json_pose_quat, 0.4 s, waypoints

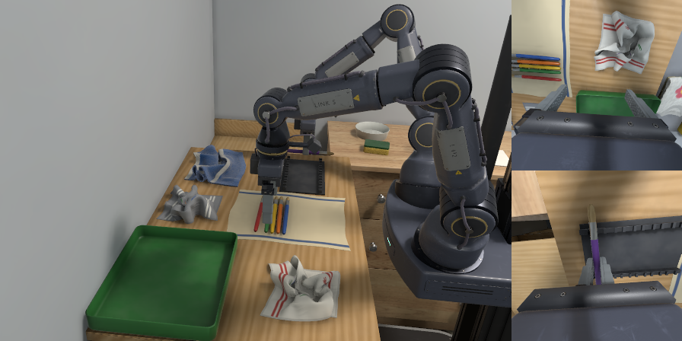R 414 -336 58, 0 0 -100, -1 100 0, 12. L 485 223 174, 0 0 -100, 0 100 0, 110. Base. Camera 418 1105 706, 10 -88 -46, -99 -13 2
{"right": {"position": [0.414, -0.336, 0.058], "rotation": [0.000, -0.005, 1.000, 0.001], "gripper": 0.012}, "left": {"position": [0.485, 0.223, 0.174], "rotation": [0.001, 0.000, -1.000, 0.000], "gripper": 0.110}, "base": [0.000, 0.000, 0.000]}

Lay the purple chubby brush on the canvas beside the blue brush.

{"right": {"position": [0.423, -0.230, 0.066], "rotation": [-0.001, -0.247, 0.969, 0.000], "gripper": 0.008}, "left": {"position": [0.486, 0.224, 0.174], "rotation": [0.000, 0.000, -1.000, 0.000]}}
